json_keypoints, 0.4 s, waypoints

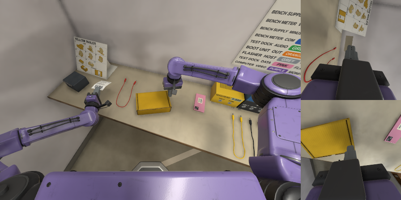R 537 -117 133, 1 0 -100, 10 -100 0, 0. L 567 321 140, 99 10 -13, 13 -3 99, 0. Base. Head 0 56. Camera 121 0 686, 56 0 -83, 0 -100 0
{"right": {"points": [536.6, -117.3, 253.2, 536.3, -107.2, 133.2, 538.3, -127.1, 133.2]}, "left": {"points": [448.5, 308.8, 155.7, 568.3, 320.2, 150.0, 565.6, 320.9, 130.0]}, "base": [0.0, 0.0, 0.000], "head": [-0.001, 0.978]}

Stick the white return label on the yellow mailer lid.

{"right": {"points": [536.5, -117.5, 253.3, 536.3, -107.4, 133.3, 538.2, -127.3, 133.3]}, "left": {"points": [415.3, 130.0, 157.4, 531.6, 160.8, 151.9, 528.9, 161.1, 132.1]}, "head": [-0.003, 0.977]}
